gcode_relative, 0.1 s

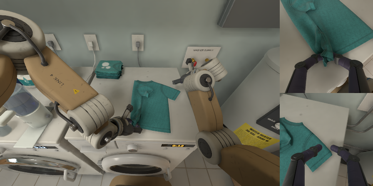R 590 -189 72, 62 18 -76, 27 -96 0, 20, tips 0 -19 146, 0 18 146. L 361 43 13, 54 -34 -77, -54 -84 -1, 4, tips 0 14 141, 0 -6 139. Base. Head 3 46. Camera 106 4 478, 69 4 -72, 5 -100 0

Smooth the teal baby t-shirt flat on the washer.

T2 G91 G1 X-1.2 Y-0.7 Z0.2 A0.0 B0.0 C0.0 S10.2
T2 M100 (index) 0.0 -1.2 0.8
